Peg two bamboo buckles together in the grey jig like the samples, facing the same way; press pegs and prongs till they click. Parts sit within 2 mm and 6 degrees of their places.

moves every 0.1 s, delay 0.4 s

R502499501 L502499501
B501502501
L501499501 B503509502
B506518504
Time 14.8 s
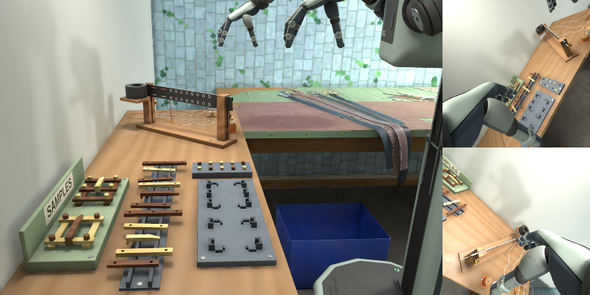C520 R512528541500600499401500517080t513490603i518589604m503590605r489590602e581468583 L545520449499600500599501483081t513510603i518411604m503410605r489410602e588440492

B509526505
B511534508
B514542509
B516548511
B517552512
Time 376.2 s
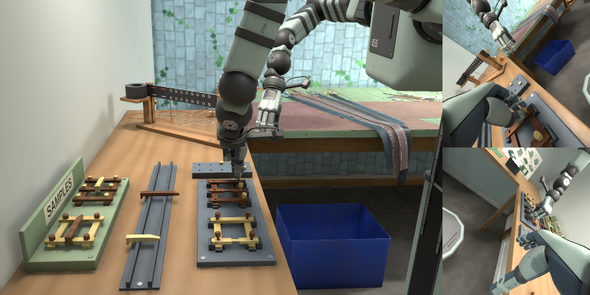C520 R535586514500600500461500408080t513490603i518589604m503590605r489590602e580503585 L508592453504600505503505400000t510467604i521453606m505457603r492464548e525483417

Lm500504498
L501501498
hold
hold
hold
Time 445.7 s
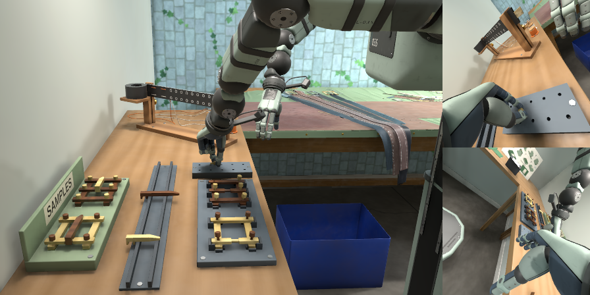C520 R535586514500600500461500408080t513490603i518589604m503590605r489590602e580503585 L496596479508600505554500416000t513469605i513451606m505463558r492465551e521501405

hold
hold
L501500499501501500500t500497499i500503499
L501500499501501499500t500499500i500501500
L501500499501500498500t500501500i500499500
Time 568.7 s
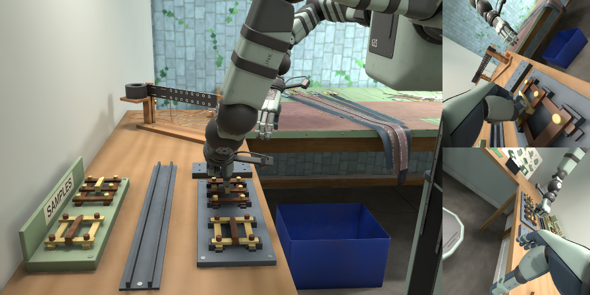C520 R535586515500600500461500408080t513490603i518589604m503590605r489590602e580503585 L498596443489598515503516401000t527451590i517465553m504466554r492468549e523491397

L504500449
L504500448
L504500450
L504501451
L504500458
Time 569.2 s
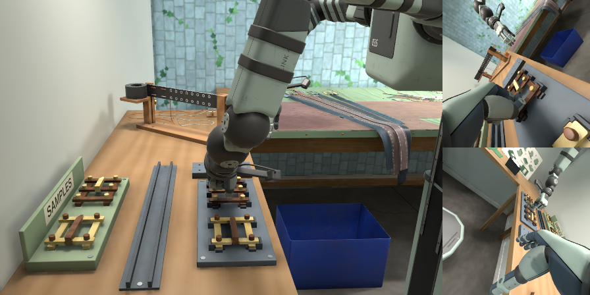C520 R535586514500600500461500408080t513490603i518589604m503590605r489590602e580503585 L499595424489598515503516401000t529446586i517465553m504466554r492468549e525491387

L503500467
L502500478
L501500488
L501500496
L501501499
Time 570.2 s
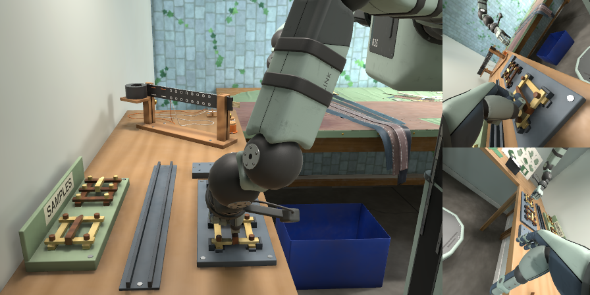C520 R535586514500600500461500408080t513490603i518589604m503590605r489590602e580503585 L500596395489598515503516401000t529446586i517465553m504466554r492468549e532495369

L502506498
L501508498
L501509498t500502502
L502509498t499503503
hold
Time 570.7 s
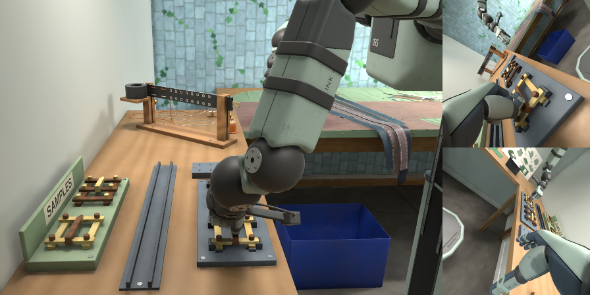C520 R535586514500600500461500408080t513490603i518589604m503590605r489590602e580503585 L500597395488598516503516401000t529444584i517465553m504466554r492468549e532496369

L502509499t499504504
Lt499505504
Lt499505505
Lt499506505
L502509499499500500500
L502507500t499507506
L502504500t499508507
L501500501t499508507
L501496501
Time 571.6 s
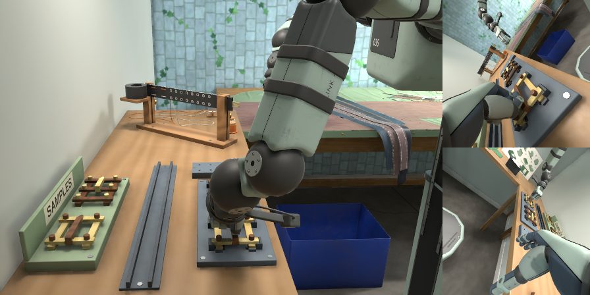C520 R535586514500600500461500408080t513490603i518589604m503590605r489590602e580503584 L500597395489598516503516401000t529442582i517464553m504466554r492468549e532497369

L501482500
L501460500t500503503
L502443500t501497498
L506435500t501495496
L513445499498499498500
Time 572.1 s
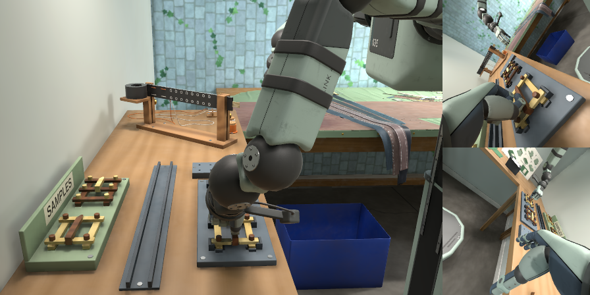C520 R535586514500600500461500408080t513490603i518589604m503590605r489590602e580503585 L500596395489598515503515401000t528448587i517465553m504466554r492468549e532495370

L521463497497496496500
L527481494496495496500
L532493493495494495500
L534499493494494495500
L534500493495494495500
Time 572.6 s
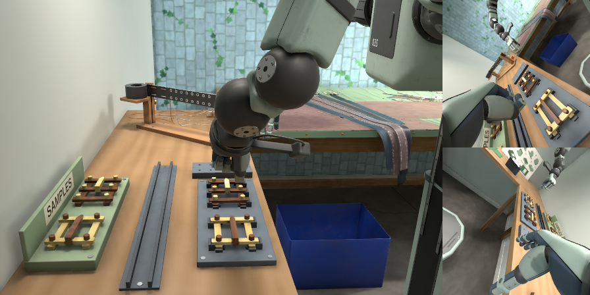C520 R535586514500600500461500408080t513490603i518589604m503590605r489590602e580503585 L503570395489598514504514401000t529447587i517465553m504466554r492468549e539471372

L529499494496495496500
L523500495496496497500
L516500497497497498500
L509500498
hold
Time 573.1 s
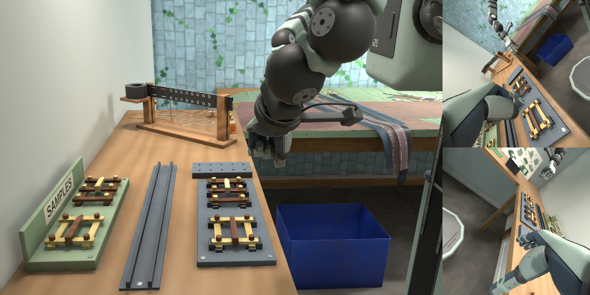C520 R535586514500600500461500408080t513490603i518589604m503590605r489590602e580503585 L519565391496600504516505401000t529446586i517465553m504466554r492468549e545459377

L502500499500500499500
L501500500
hold
hold
hold
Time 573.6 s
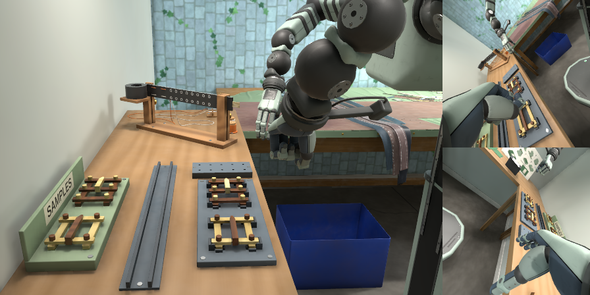C520 R535586514500600500461500408080t513490603i518589604m503590605r489590602e580503584 L526565389499600500521500402000t529446586i517465553m504466554r492468549e547456379

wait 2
Lt500500501i500502503
Lt499511510i500506520m500501510r500502504
Lt497533519i501490544m500492533r500501524
Lt487554517i502457549m499465548r499483546
Lt485551507i502443532m499446539r498452547
Lt488534499i500457507m499452518r498442528
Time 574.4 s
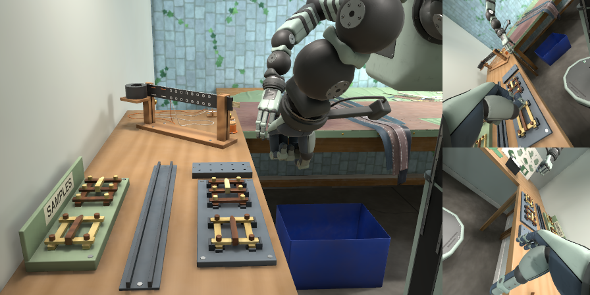C520 R535586514500600500461500408080t513490603i518589604m503590605r489590602e580503585 L526565389500600500521500402000t529446586i517465554m504466554r492468549e546456379

Lt493517496i499479496r499462508
Lm500490499r500482498
Lr500492498
Lt500501500
hold
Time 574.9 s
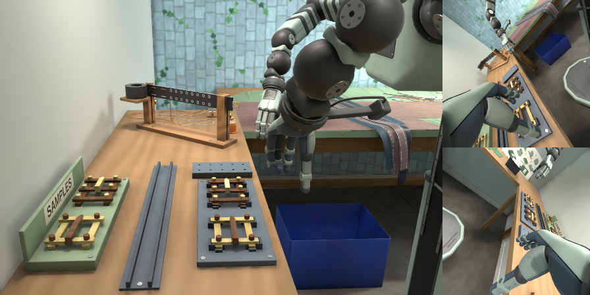C520 R535586514500600500461500408080t513490603i518589604m503590605r489590602e580503585 L526565389500600500521500402072t516504605i519418607m504421606r490431604e546456379

hold
hold
hold
hold
hold
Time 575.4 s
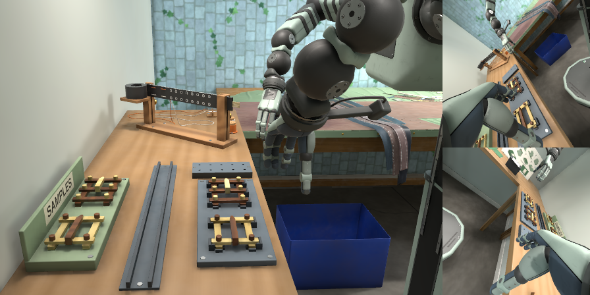C520 R535586514500600500461500408080t513490603i518589604m503590605r489590602e580503585 L526565389500600500521500402081t513511603i518414605m503411605r490411602e546456379

hold
hold
hold
hold
hold
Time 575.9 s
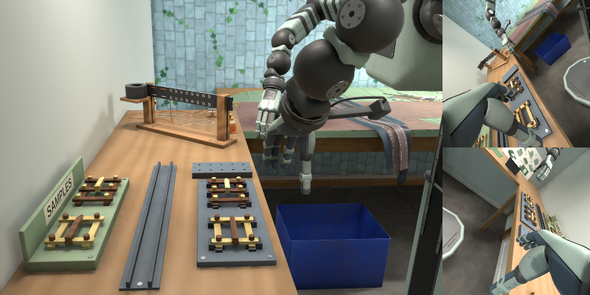C520 R535586514500600500461500408080t513490603i518589604m503590605r489590602e580503585 L526565389500600500521500402081t513511603i518414605m503411605r490410602e546456379

hold
hold
hold
hold
hold
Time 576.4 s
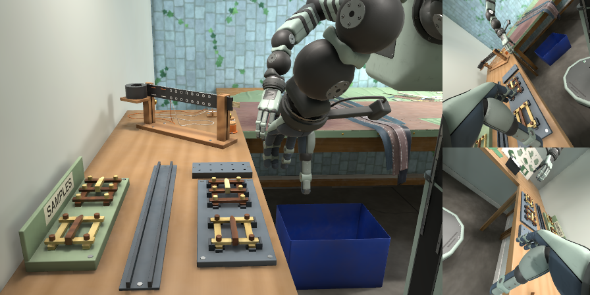C520 R535586514500600500461500408080t513490603i518589604m503590605r489590602e580503585 L526565389500600500521500402081t513511603i518414605m503411605r490410602e546456379

done
